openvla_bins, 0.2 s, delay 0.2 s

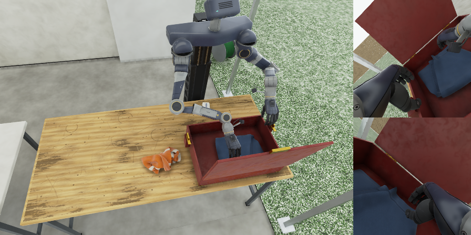R 357 229 1304, 8 83 55, 29 50 -81, 21, tips 15 30 124, 21 65 126, 4 67 126, -13 66 122, -27 68 109. L 555 13 1333, -1 71 70, -7 -70 71, 54, tips 15 -12 124, 21 -82 126, 4 -81 125, -13 -82 122, -28 -84 109. Base. Camera 1262, 3 -60 -80

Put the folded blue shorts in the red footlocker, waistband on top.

137 143 130 122 127 124 25 128 126 129 128 128 128 128 128 128 128 127 128 128 126 128 134 121 125 128 127 127 150 128 128 128 128 128 128 128 128 128 128 128 128 128 128 128 128 128 128
